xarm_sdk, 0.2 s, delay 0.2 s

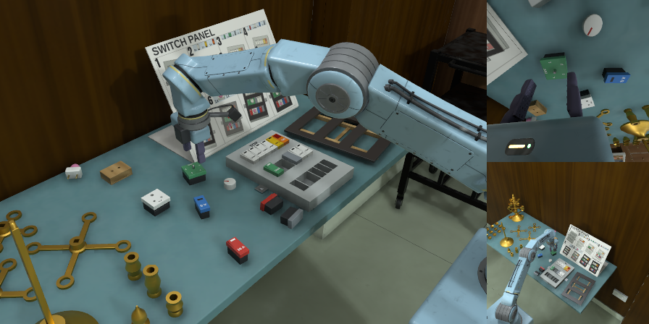R 716 190 897, -2 -7 -100, -98 20 1, 53. Camera 52 750 1475, 57 -60 -57, -73 -69 0
arm.set_servo_cartesian([715.8, 190.3, 896.7, 179.5, -4.3, -101.3])
arm.set_gripper_position(626)

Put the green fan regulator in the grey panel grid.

arm.set_servo_cartesian([715.7, 191.5, 891.8, 179.6, -0.1, -107.2])
